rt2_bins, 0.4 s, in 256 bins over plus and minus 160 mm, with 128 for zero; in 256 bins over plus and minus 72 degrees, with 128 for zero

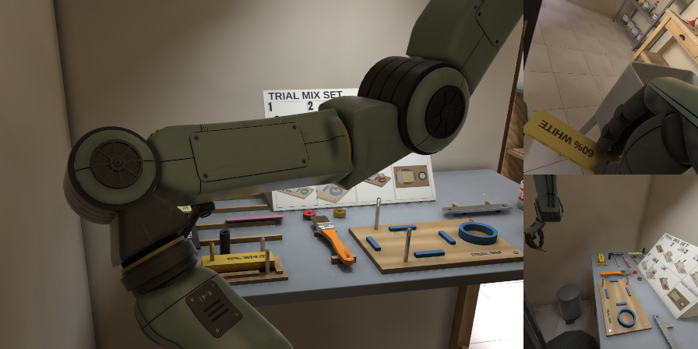R 54 520 103, 1 -3 -100, -96 -30 0, 12, tips 19 40 148, 30 65 148, 8 77 152, -14 51 67. Base. Camera -223 714 472, 75 -57 -33, -60 -80 1

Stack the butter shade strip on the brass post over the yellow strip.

0 129 128 128 128 128 128 255 128 128 128 128 128 128 128 128 128 128 128 128 148 128 133
